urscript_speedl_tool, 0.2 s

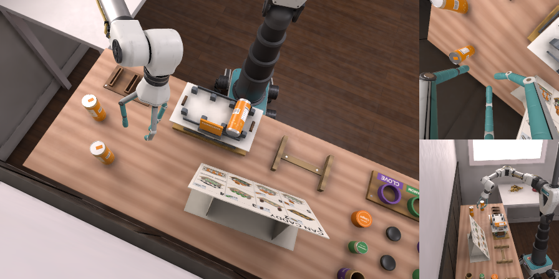R -134 788 308, -23 92 -31, 95 14 -28, 53, tips 0 -59 200, 17 10 200, -17 10 199. Base. Camera 991, 7 94 34, 100 -7 0

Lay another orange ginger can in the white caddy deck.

speedl(in_tool([-0.047, -0.059, 0.049, 0.14, 0.09, 0.70]), a=5)
rq_move(178)
set_thumb([0.000, 0.000, 0.000])
set_index([0.000, 0.000, 0.000])
set_middle([0.000, 0.000, 0.000])
set_base([0.000, 0.000, 0.00])
